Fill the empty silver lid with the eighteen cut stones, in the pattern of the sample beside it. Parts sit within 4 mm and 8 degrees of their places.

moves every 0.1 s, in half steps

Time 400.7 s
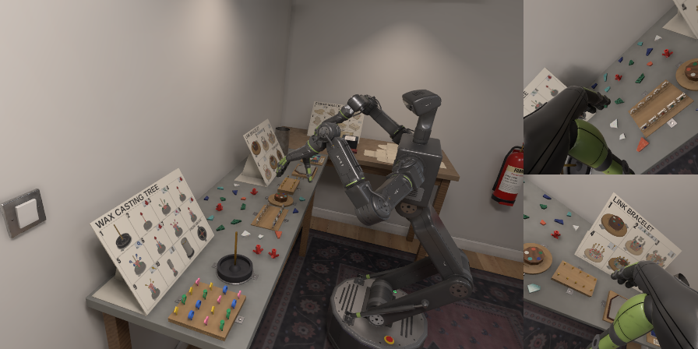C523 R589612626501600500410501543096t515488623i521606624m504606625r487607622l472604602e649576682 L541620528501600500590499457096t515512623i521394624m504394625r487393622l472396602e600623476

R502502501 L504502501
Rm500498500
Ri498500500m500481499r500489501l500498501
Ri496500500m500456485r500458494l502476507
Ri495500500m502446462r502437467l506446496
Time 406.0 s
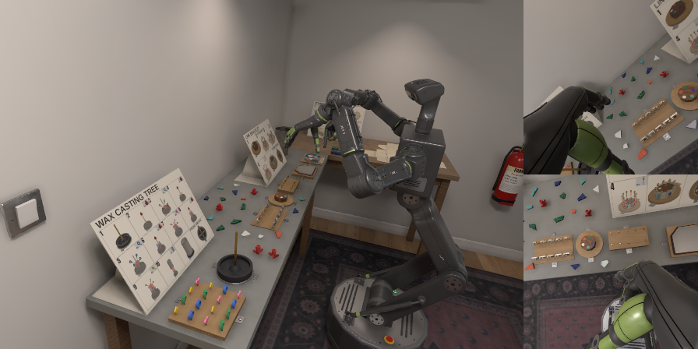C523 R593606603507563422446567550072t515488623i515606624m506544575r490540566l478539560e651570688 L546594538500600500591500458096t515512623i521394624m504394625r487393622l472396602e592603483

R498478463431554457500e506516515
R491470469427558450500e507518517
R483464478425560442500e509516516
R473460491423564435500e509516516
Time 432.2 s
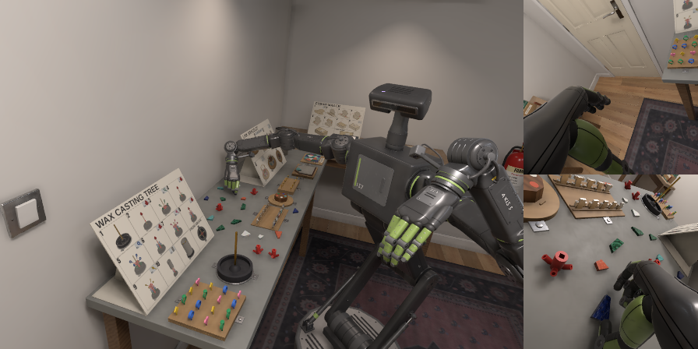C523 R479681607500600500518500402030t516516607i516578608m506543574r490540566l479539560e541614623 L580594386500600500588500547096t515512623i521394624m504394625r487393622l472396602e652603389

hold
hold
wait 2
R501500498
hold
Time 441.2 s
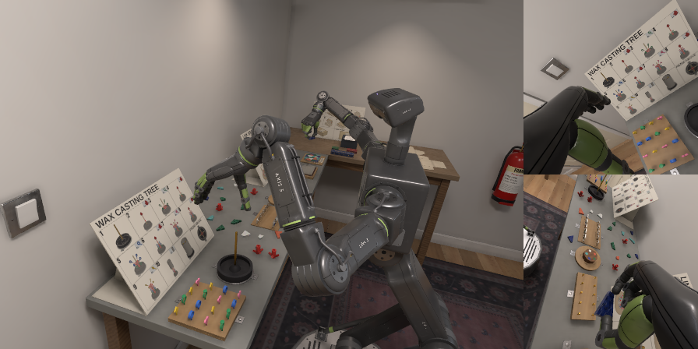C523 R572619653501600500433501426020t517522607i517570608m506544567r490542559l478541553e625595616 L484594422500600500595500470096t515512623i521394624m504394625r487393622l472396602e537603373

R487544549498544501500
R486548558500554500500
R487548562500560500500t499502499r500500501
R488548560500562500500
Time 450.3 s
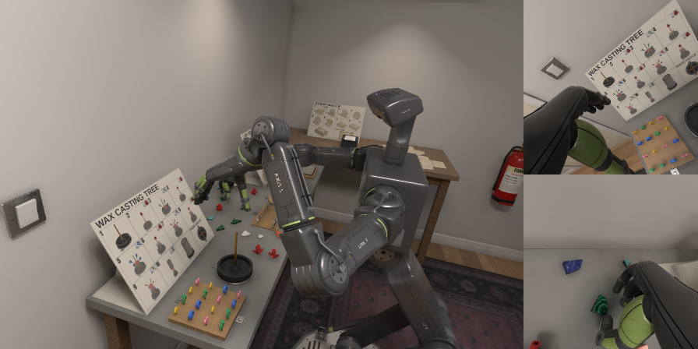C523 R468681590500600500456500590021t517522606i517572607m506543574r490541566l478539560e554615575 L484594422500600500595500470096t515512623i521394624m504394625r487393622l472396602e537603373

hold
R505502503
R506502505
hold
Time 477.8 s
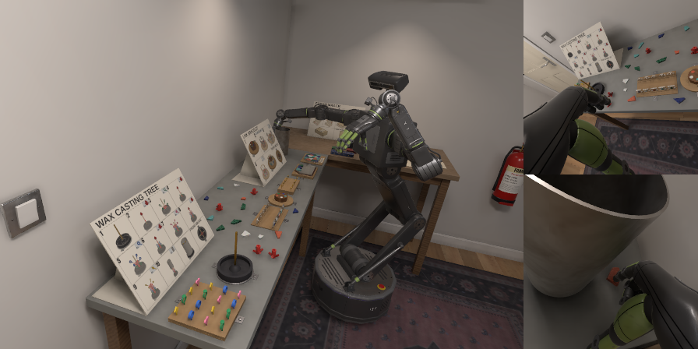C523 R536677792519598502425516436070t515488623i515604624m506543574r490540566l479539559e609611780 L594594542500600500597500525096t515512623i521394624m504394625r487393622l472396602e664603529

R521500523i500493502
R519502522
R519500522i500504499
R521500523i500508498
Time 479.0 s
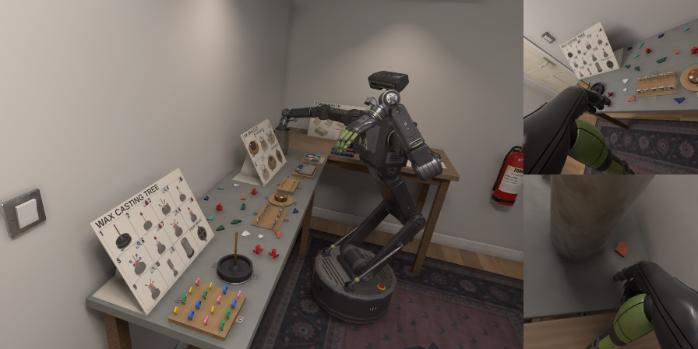C523 R547678805519598503425516436071t515488623i515605624m506543574r490540566l479539559e614611783 L594594543500600500597500525096t515512623i521394624m504394625r487393622l472396602e664603529

R498488494
R493480490498500501500
R478484469495502504500
R465492450493504504500
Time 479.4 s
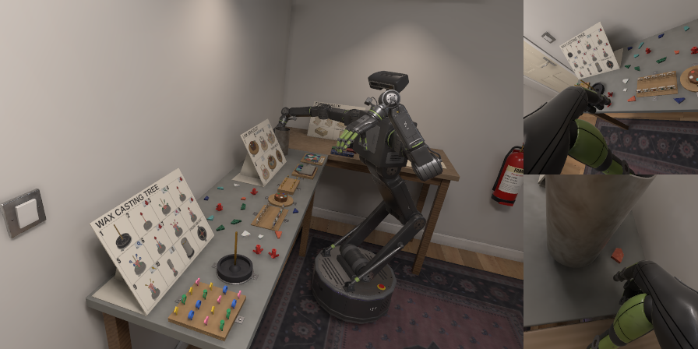C523 R544675802518598501425514436071t515488623i515605624m506543574r490540566l479539559e614610783 L594594543500600500597500525096t515512623i521394624m504394625r487393622l472396602e664603529

R459498443491504505500
R461500445491504505500
R471506458493504504500
R484510473
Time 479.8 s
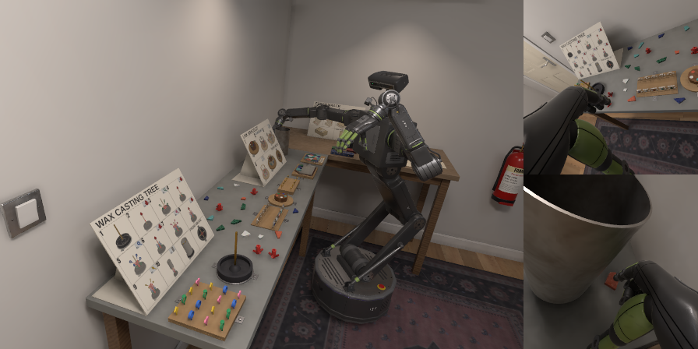C523 R536675790515599494422508438071t515488623i515605624m506543574r490540566l479539559e611611782 L594594542500600500597500525096t515512623i521394624m504394625r487393622l472396602e664603529

R495508489499500502500
hold
hold
R502500499
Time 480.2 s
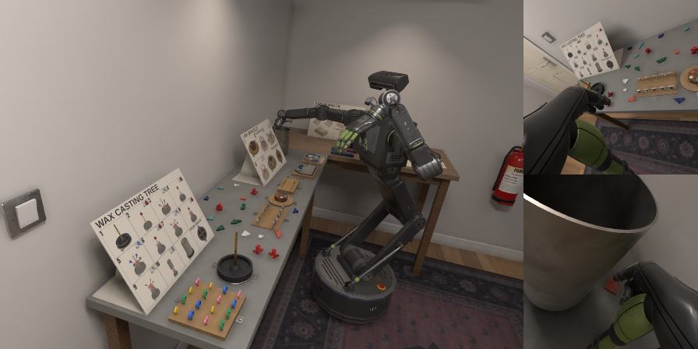C523 R535676789515599493422507437071t515488623i515605624m506543574r490540566l479539559e611612781 L594594543500600500597500525096t515512623i521394624m504394625r487393622l472396602e664603529

hold
R502502499
R502506499
R502506499
R502506499
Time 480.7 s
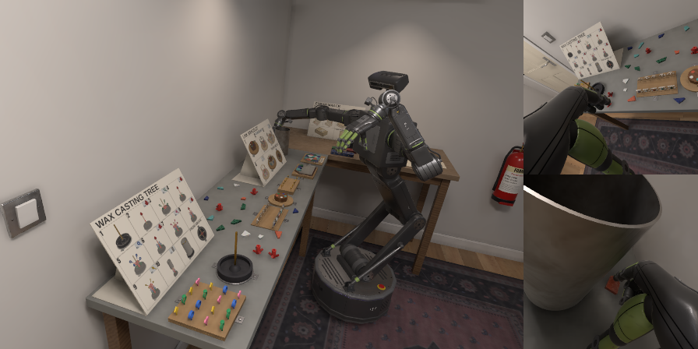C523 R535677789514599494422507438071t515488623i515605624m506543574r490540566l479539559e611612781 L594594543500600500597500525096t515512623i521394624m504394625r487393622l472396602e664603529

R502508499
R502510499
R502512499
R502510499
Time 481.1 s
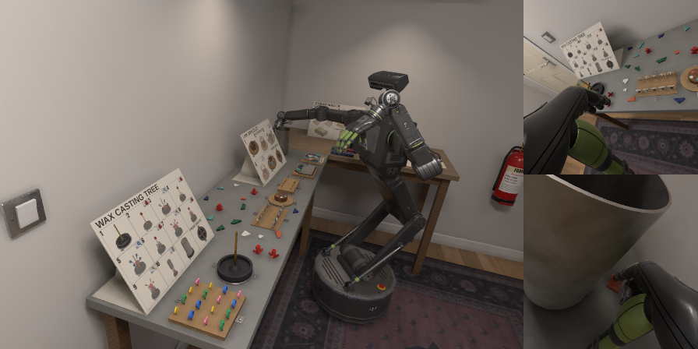C523 R535679789514599493422507438071t515488623i515605624m506543574r490540566l479539559e610613781 L594594543500600500597500525096t515512623i521394624m504394625r487393622l472396602e664603529

R502510499
R502500499
hold
hold
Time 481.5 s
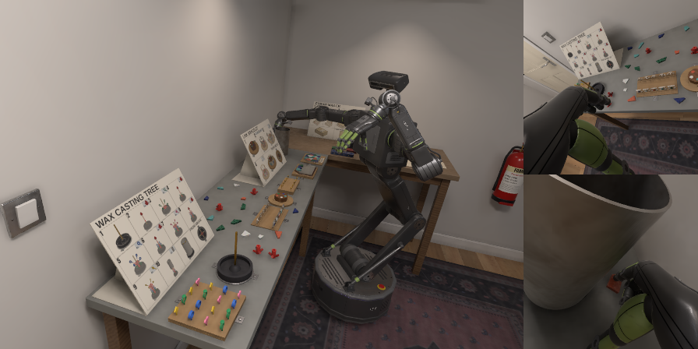C523 R535679789514599493422507438071t515488623i515605624m506543574r490540566l479539559e610613781 L594594542500600500597500525096t515512623i521394624m504394625r487393622l472396602e664603529

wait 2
Ri500501500
R502502499500502500500
R502506499i499501500
R504506501
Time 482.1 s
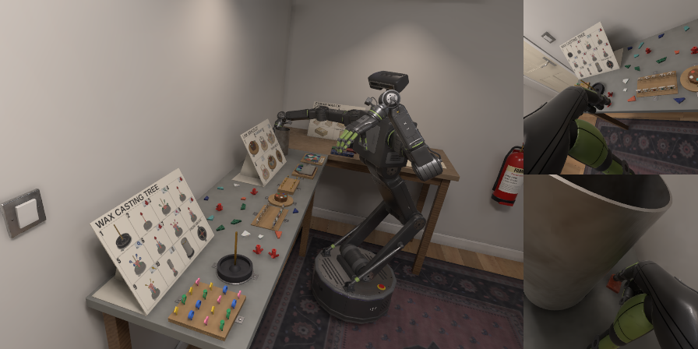C523 R535679789514599493422507438072t515488623i515606624m506543574r490540566l479539559e611613781 L594594542500600500597500525096t515512623i521394624m504394625r487393622l472396602e664603529

R506506505502500501500
R507504509
R510504514
R516506518i500497501
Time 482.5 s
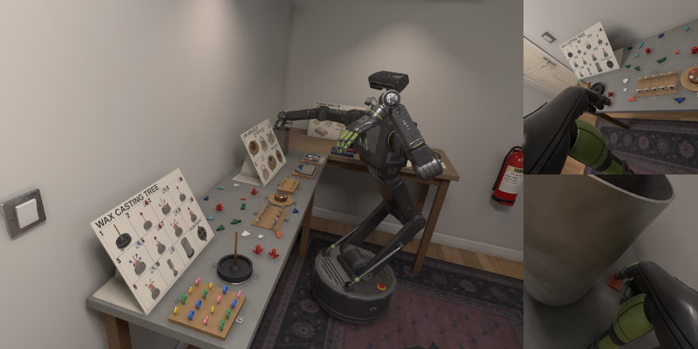C523 R536679790513599494422507438073t515488623i515609623m506543574r490540566l479539559e612613781 L594594542500600500597500525096t515512623i521394624m504394625r487393622l472396602e664603529

R516506520
R516504520i500495502
R516504520i499494502
R516506520i499493502
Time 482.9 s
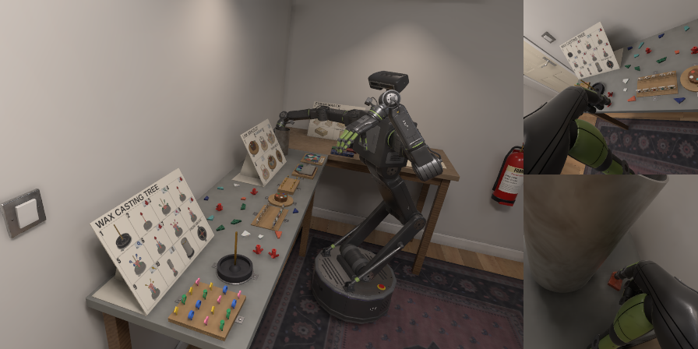C523 R539679794513599494422506438073t515488623i515609623m506543574r490540566l479539559e613613782 L594594542500600500597500525096t515512623i521394624m504394625r487393622l472396602e664603529

R516506518
R516506520i500494502
R516506520i500493502
R516506520
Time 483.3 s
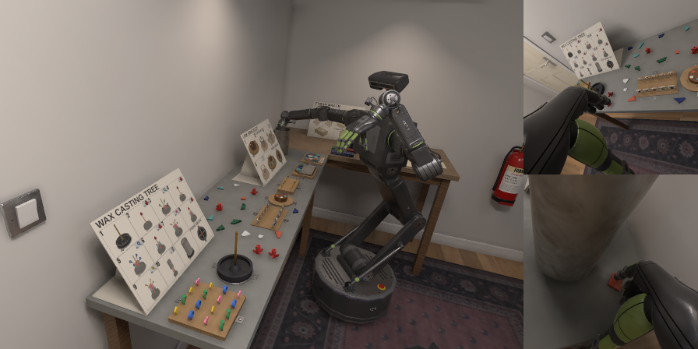C523 R541679798513599493422506438072t515488623i515607623m506543574r490540566l479539559e614613783 L594594542500600500597500525096t515512623i521394624m504394625r487393622l472396602e664603529

R516506520i500493502
R515508516i500493502
Ri500492502
Ri500490503
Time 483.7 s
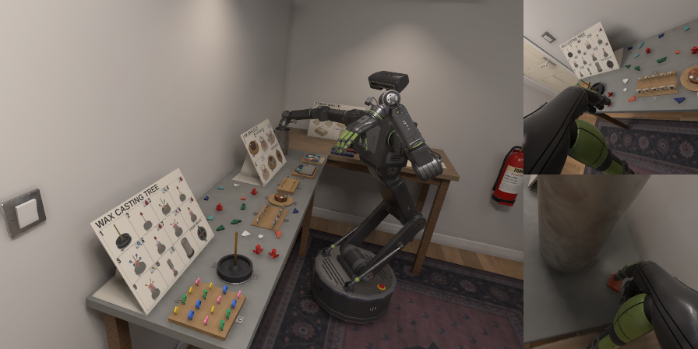C523 R543679801512599493422505438071t515488623i515605623m506543574r490540566l479539559e614613783 L594594542500600500597500525096t515512623i521394624m504394625r487393622l472396602e664603529

Ri500489503
Ri500489503
Ri500488503
Ri500488503
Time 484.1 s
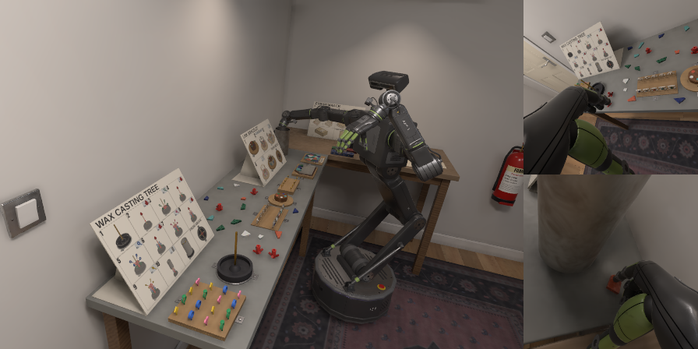C523 R543679801512599493421505438070t515488623i515602625m506543574r490540566l479539559e614613783 L594594542500600500597500525096t515512623i521394624m504394625r487393622l472396602e664603529

hold
hold
hold
hold
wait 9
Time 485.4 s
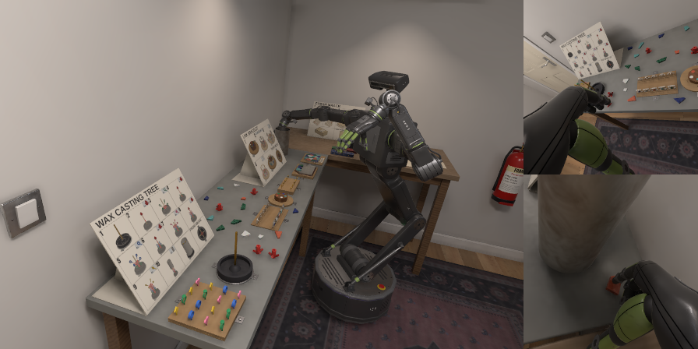C523 R543679801512599493421505438068t515488623i515600625m506543574r490540566l479539559e614613783 L594594542500600500597500525096t515512623i521394624m504394625r487393622l472396602e664603529

hold
Ri501492502
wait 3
R505510503i500493501
hold
Ri500494501
hold
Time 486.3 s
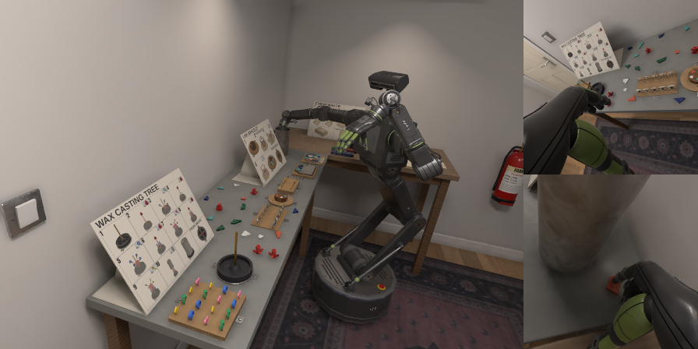C523 R543679801512599493421505438069t515488623i515600625m506543574r490540566l479539559e614613783 L594594542500600500597500525096t515512623i521394624m504394625r487393622l472396602e664603529

Ri501493502
hold
Ri500492502
hold
hold
hold
Ri500493501
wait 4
Ri501492502
Ri501491502
hold
Ri500491502
hold
hold
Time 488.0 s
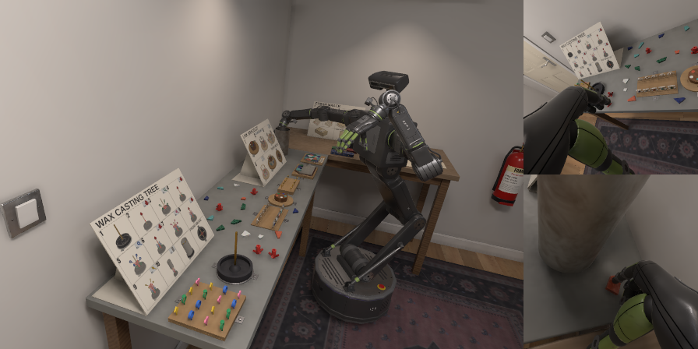C523 R543679801512599493421505438068t515488623i515600625m506543574r490540566l479539559e614613783 L594594542500600500597500525096t515512623i521394624m504394625r487393622l472396602e664603529

R497494497502500499500t500503501i500490503
R489488491504500501500t500511501i500485496
R472490477509502508500t500511501i500492495
R458496462511502516500t500512500i500497491
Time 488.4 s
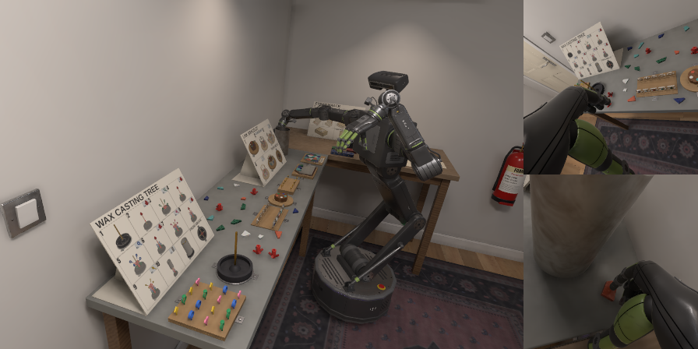C523 R540677799509599496421505439051t515497625i515585623m506543574r490540566l479539559e616611784 L594594543500600500597500525096t515512623i521394624m504394625r487393622l472396602e664603529

R462500463509500516500t500510495i501492484
R474504474505500511500t500511488i501491486
R486504487502500508500t501511483i500497492
Rt500509488i499502500
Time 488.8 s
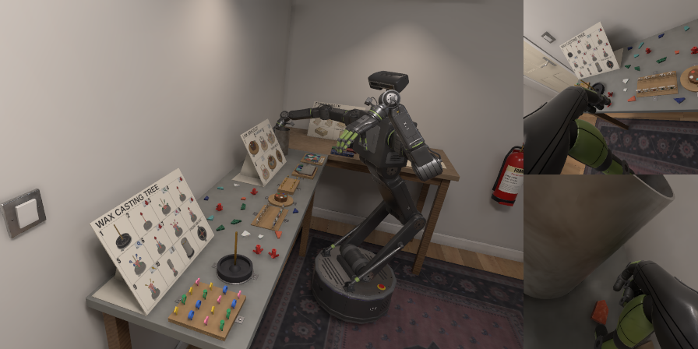C523 R533677793501600501421501439033t516512613i516577608m506543574r490540566l479539559e617611784 L594594542500600500597500525096t515512623i521394624m504394625r487393622l472396602e664603529

Rt499502499i500496499m500500499r500500499
Rt499501499i500498499m500501500r499500500
Rt500501499i500499500r500500499
Rt501505496i500499499m500500497r500500497l500501498
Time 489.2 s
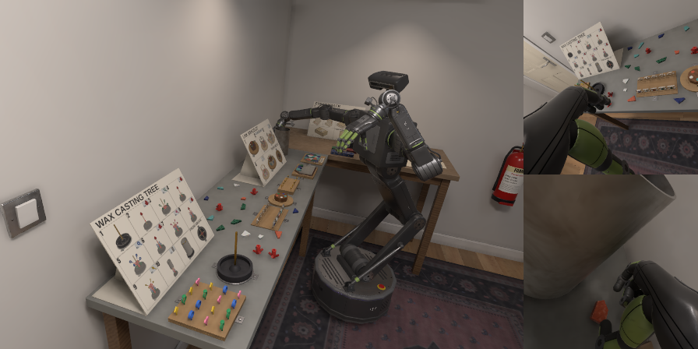C523 R533677793500600500421500439028t516517608i516576608m506544574r490540565l479539559e617611785 L594594543500600500597500525096t515512623i521394624m504394625r487393622l472396602e664603529

Rt500500499i500500499m500499500r501500500l500500501
Rt500499500i500501500m500500501r500500501l500500501
Rt500499500i500501501m500500502r500500502
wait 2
R501502498
R504506499
